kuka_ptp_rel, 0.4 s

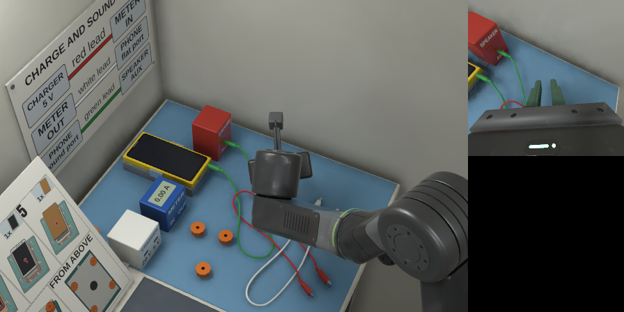R joints 32 36 88 -57 39 74, 498 -459 73, 10 -68 -73, -92 -33 19, 17. Torso joints 331. Camera 321 405 1089, 20 -63 -75, -95 -31 0

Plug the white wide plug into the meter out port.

PTP_REL {A1 -3.50, A2 3.83, A3 -3.98, A4 4.71, A5 21.86, A6 14.18}
